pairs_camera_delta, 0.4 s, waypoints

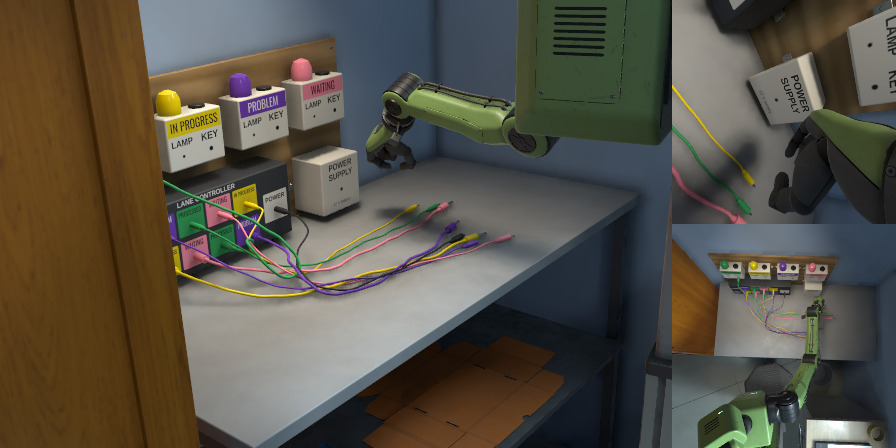R 132 -117 1745, 46 62 63, -78 -5 62, 13, tips 17 27 106, 17 67 108, 7 43 74, -10 41 66. Base. Camera 1455, -6 -93 -36

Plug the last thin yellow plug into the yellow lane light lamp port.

position x=+36 y=+57 z=+68 rotation rx=+2.8 ry=+1.4 rz=+8.9 grip=+1 thumb thumb_x=+0 thumb_y=+1 thumb_z=+0 index index_x=-1 index_y=+0 index_z=+0 middle middle_x=+0 middle_y=+0 middle_z=-1 ring ring_x=+0 ring_y=+0 ring_z=+0 | base forward=+0 left=+0 turn_left=+0.0
